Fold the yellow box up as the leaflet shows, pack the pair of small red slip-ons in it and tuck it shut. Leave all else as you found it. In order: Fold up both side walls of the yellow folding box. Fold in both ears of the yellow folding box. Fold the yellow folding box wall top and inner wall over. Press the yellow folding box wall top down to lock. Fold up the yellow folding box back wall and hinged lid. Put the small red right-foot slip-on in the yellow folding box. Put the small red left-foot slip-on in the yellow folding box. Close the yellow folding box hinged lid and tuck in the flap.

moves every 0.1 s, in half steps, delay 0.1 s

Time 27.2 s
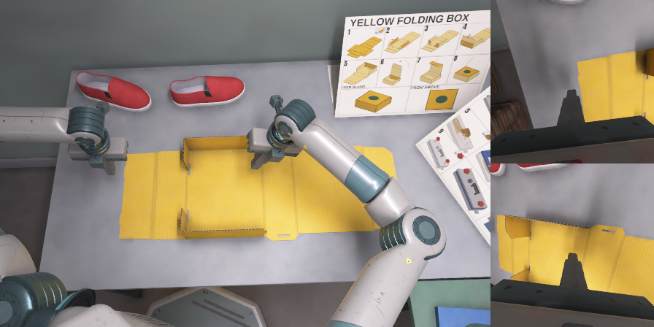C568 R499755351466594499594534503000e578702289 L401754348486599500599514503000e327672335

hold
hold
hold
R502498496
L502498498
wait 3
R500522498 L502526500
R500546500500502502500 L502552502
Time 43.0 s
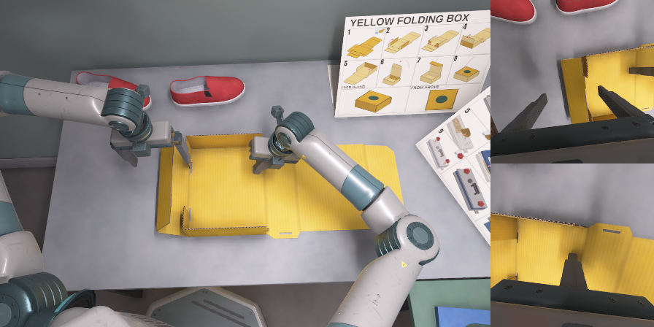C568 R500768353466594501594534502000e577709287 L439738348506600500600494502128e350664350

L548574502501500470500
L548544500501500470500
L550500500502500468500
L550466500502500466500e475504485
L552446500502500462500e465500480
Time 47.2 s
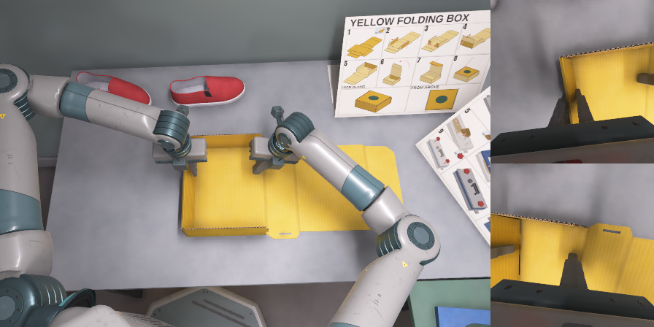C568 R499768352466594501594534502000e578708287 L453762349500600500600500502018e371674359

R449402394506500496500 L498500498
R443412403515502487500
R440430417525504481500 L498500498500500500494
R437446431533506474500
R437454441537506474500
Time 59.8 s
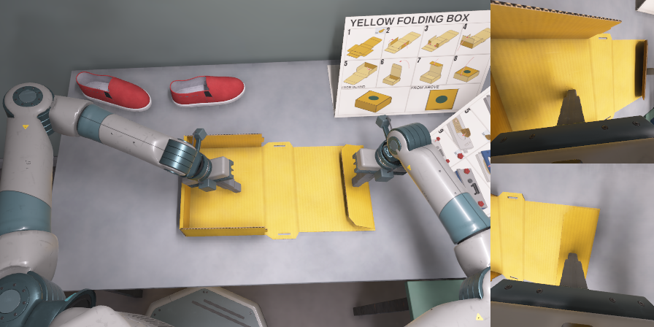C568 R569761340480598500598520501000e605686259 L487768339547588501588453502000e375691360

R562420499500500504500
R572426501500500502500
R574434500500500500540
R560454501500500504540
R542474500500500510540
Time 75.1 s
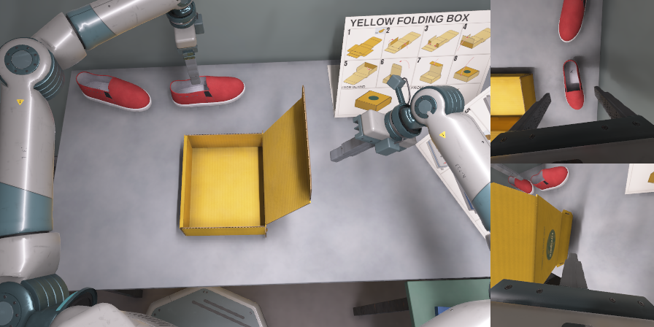C568 R545715340446584500584554501000e604661257 L458727416500600500485500599110e392656360

hold
R500500498
hold
hold
hold
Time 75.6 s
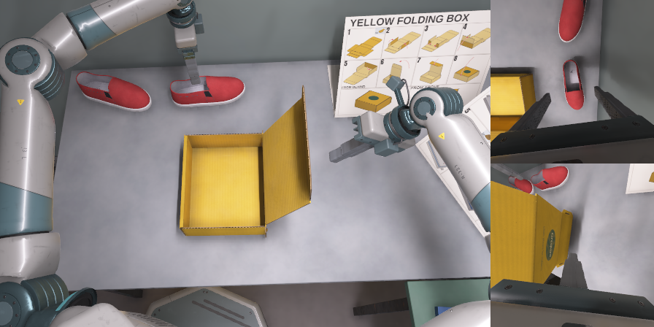C568 R544715340446584500584554501000e604661257 L458727416500600500485500599110e393656360

hold
R496496500 L498498498
hold
hold
R498498498
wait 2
L494546502500502500500
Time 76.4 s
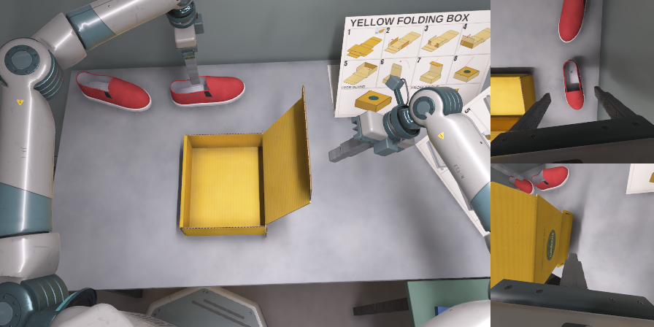C568 R544715340446584500584554501000e604661257 L458727416500600500485500599110e393656360

L492594504
L492632504
L496630502e513568511
L498608500
L498580496
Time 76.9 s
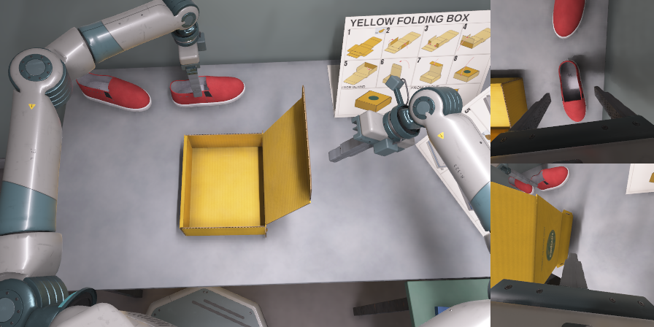C568 R544715340446584500584554501000e604661257 L457748417500600499486501599110e393666362

L500552496
L498532496502502500460
L498516498502502500460
L498504500500500500460
L498500498500500500460
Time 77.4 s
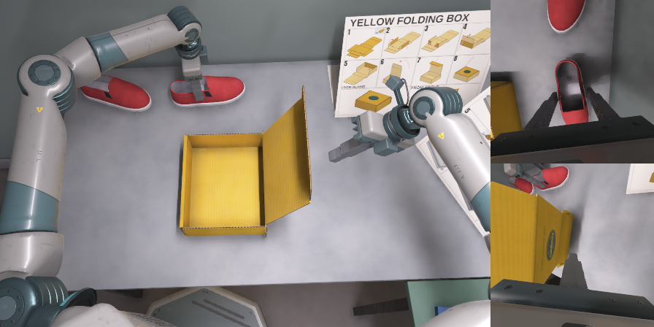C568 R544715340446584500584554501000e604661257 L457757417500600500487500599068e393672363

L498500500500500500490
L498500498500500500490
L498500498500500500490
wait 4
L498484498
L498466498
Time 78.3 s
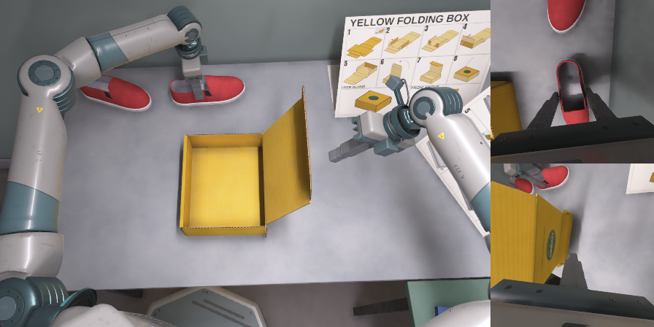C568 R544715340446584500584554501000e604661257 L457757417500600500487500599068e393672363

L500424498
L502390498e504448494
L504364492500504498500e504432492
L505362480500510500500
L516378453500530500500
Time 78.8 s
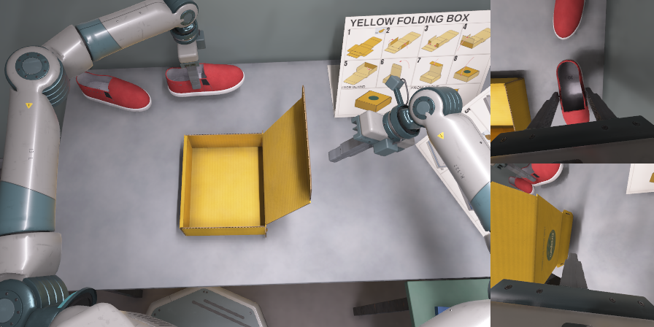C568 R544715340446584500584554501000e604661257 L457742417500600500487500599068e392664362

L526402423500548500500
L537438396500566500500
L542466380500576500500e488476493
L546488374498582500500e492486494
L548496370498584500500e504490498
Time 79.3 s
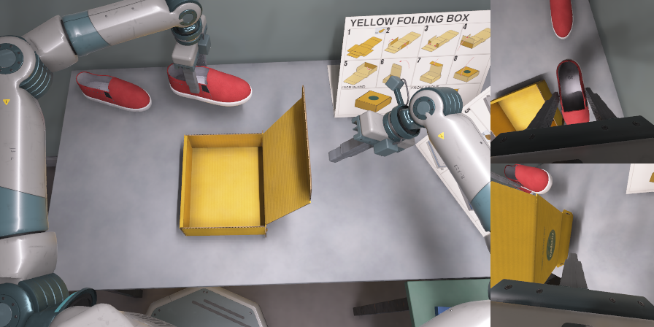C568 R544715340446584500584554501000e604661257 L463724402500600501521499598068e388653359

L550498369498584500500
L550500369498584500500
L552504371498584500500
L554506373496584500500
L560510377498584500500e554504505
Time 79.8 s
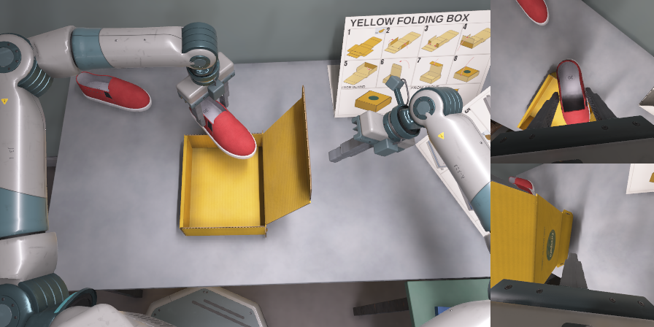C568 R544715340446584500584554501000e604661257 L474724372500600501578499563068e389651359

L564512381498584500500e564504505
L567516387498582500500e574508504
L565518395498576500500e576510502
L548512424498554498500
L526508455498530498500
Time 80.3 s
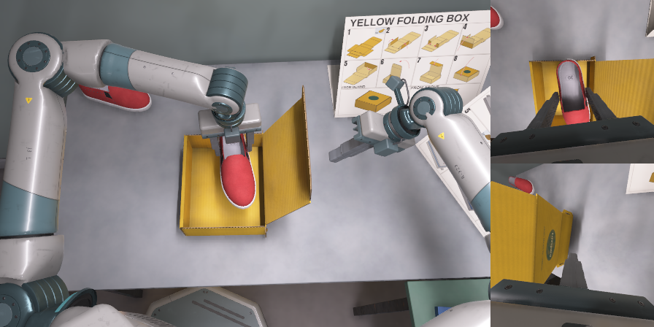C568 R544715340446584500584554501000e604661257 L488727349499600501600500509068e402651360

L507500482498512498500
hold
hold
hold
hold
L500542500
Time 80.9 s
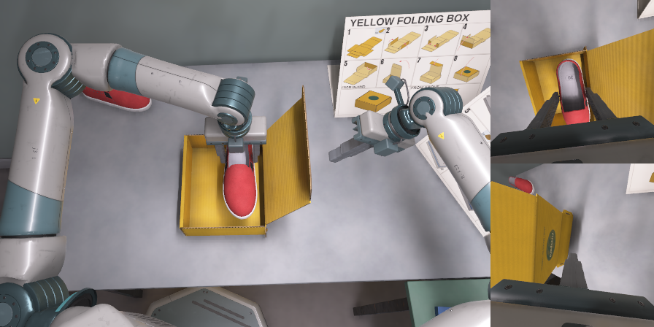C568 R544715340446584500584554501000e604661257 L490728345500600500600500500068e406652360

L500584500
L500618500
L498618500
L498600498500500500500
L496580496e510548506
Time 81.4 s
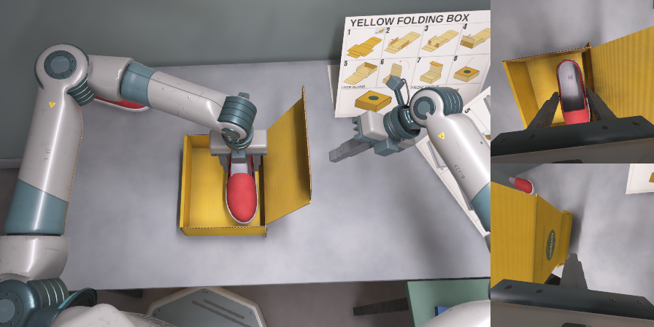C568 R544715340446584500584554501000e604661257 L490746346500600500600500500068e408662362

L498554496
L498534498
L498518500
R498498498 L498508500500500500514
L498500498500500500511
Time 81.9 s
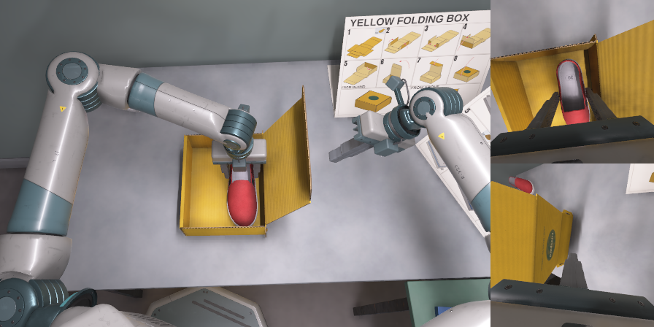C568 R544715340446584500584554501000e604661257 L490756346500600500600500500068e409669362

L498500498
hold
hold
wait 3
L498494500
L498478500
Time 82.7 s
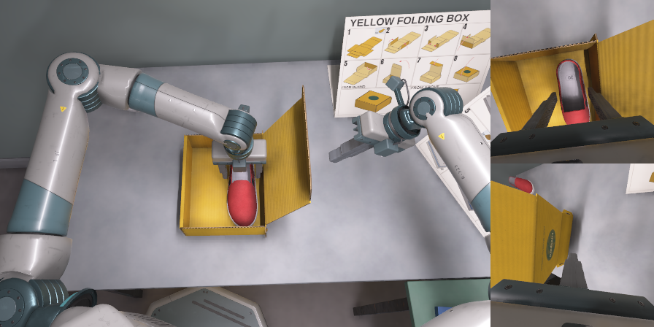C568 R544715340446584500584554501000e604661257 L490757345500600500600500500079e409669362

L498456498
L498426498
L496400498
L488380505500504500500e480432491
L475374513500512500504e465432490
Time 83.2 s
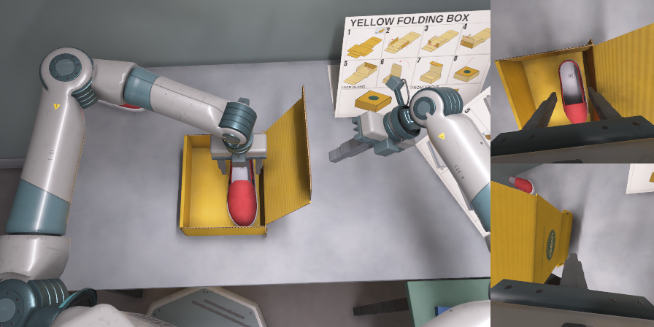C568 R544715340446584500584554501000e604661257 L490747346500600500600500500079e408664362

L444400537500528500500e436448491
L413434558500542500503
L387468575500554500500
L378486582500560500503
L376496584500562500500
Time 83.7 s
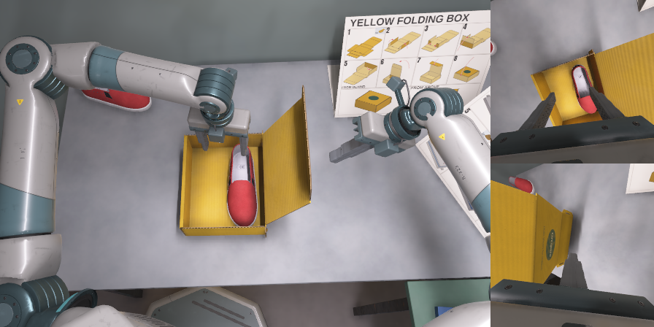C568 R544715339446584500584554501000e604661257 L481729352500600500599500484086e393654360

L376498582500562502503
L376500582500560502500e395522479
L376498582500562502503e401516475
L376498584502562502500
L376498584502562502503
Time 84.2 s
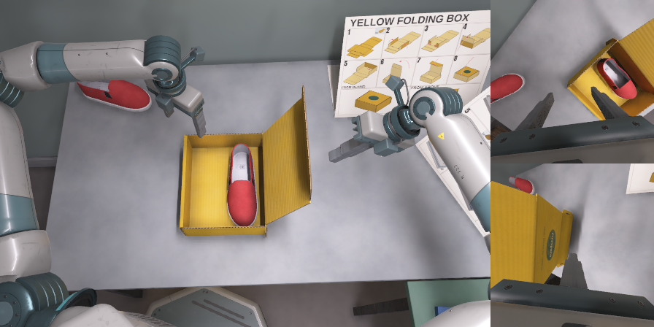C568 R544715340446584500584554501000e604661257 L453728372501600499579499439095e368660357

L376498582502562502500
L378498582502562500503
L378498582500562500500e441516473
L378498584502560502503e449512474
L378498584502560502500e459508478
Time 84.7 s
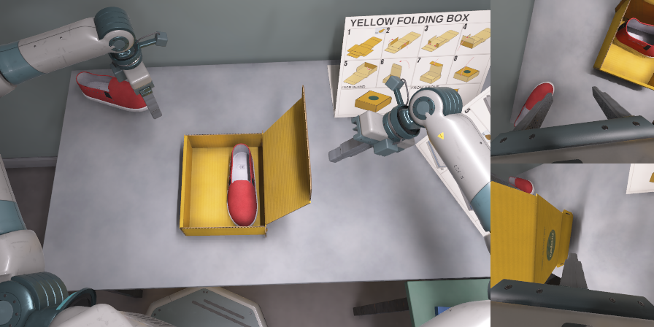C568 R544715340446584500584554501000e604661257 L430728388501600500549499413101e351664350

L378498582502562502504
L376498582502562502500
L378498582502562502503
L382498582502560502500
L389498575502556502500e500504500
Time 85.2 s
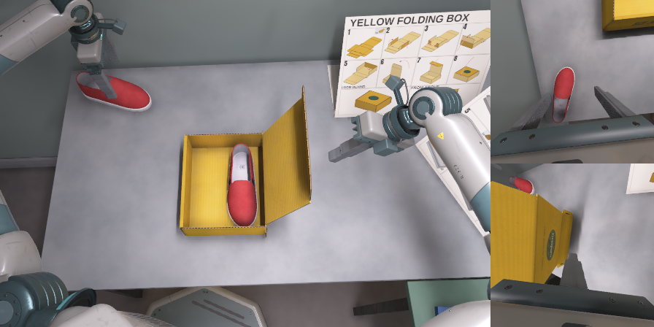C568 R544715340446584500584554501000e604661257 L401728408501600499502499400111e343667346

L420496554502540500500
L455496530502524500500
hold
hold
L502496498
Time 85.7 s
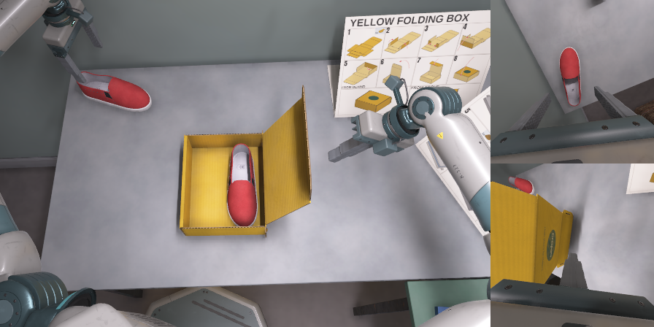C568 R544715340446584500584554501000e604661257 L386728419501600499475500403111e342667346

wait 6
L502498498
hold
hold
L502544498
L502592498500502500500
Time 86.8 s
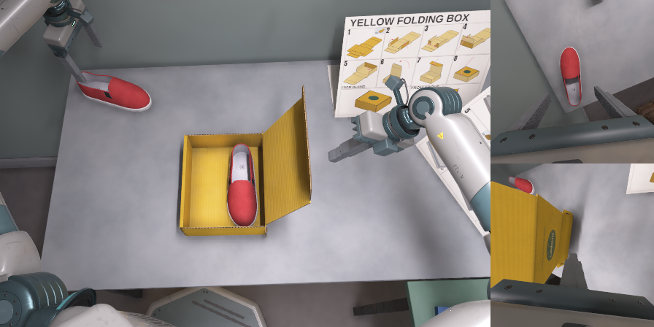C568 R544715340446584500584554501000e604661257 L386728419500600500474500403111e342667346

L500628498
L500628498e504546506
L500606498
L502580496502500500500
L502552498
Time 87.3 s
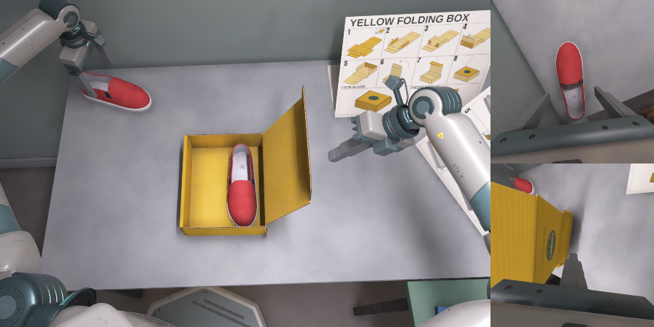C568 R544715340446584500584554501000e604661257 L386750419500600499474499404111e342676346

L502532498
hold
hold
hold
L500496496500500500460
